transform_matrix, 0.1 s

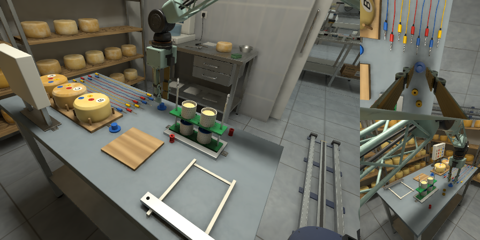R 1057 77 71, 0 0 -100, 0 -100 0, 44. Base. Camera 529 717 496, 45 -70 -56, -82 -57 6
matrix: 1.000 0.002 0.002 1.057 0.002 -1.000 0.001 0.077 0.002 -0.001 -1.000 0.071; gripper: 0.044
base: 0.000 0.000 0.000

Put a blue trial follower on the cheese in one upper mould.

matrix: 1.000 0.002 0.003 1.057 0.002 -1.000 0.000 0.077 0.003 0.000 -1.000 0.069
